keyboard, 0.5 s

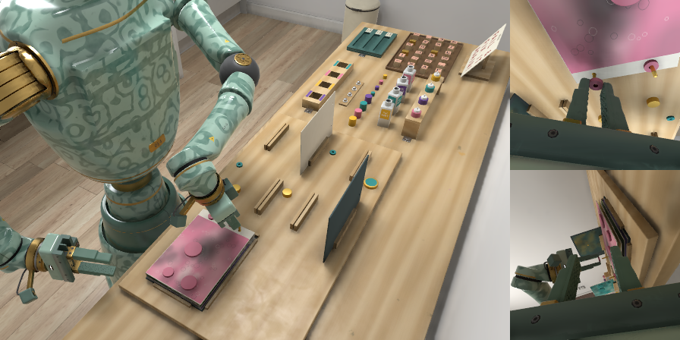R -329 729 495, 99 14 -10, -13 99 6, 40. L -75 726 605, 29 94 18, -49 -2 87, 16. Base. Camera 813, -2 69 73, 100 3 0

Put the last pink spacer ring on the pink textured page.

L> d10 f3 w4 x3
